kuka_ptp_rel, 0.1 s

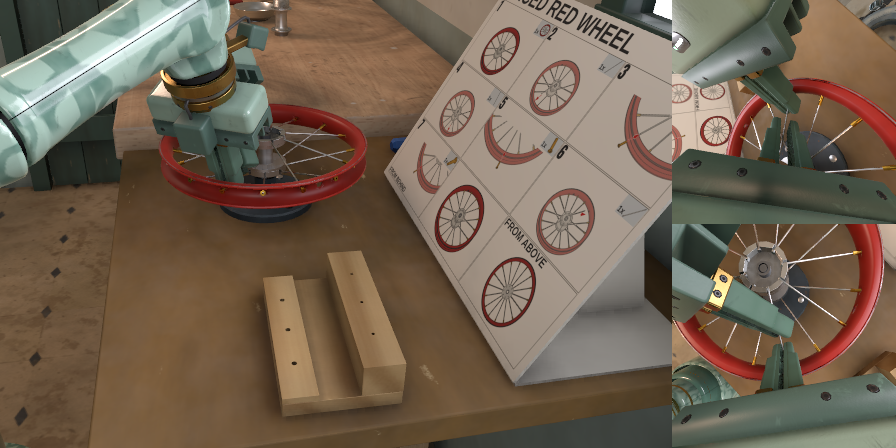R joints 92 -4 -69 70 -136 104 132, 540 132 75, 3 34 -94, 100 -8 1, 2. L joints 110 63 -103 124 -122 45 126, 541 166 81, 51 -51 -69, -71 20 -67, 10. Torso joints 224. Base. Camera 806 -489 406, -19 84 -50, 97 24 3

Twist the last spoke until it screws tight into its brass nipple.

R: GRIP(0.0)
L: GRIP(15.3)
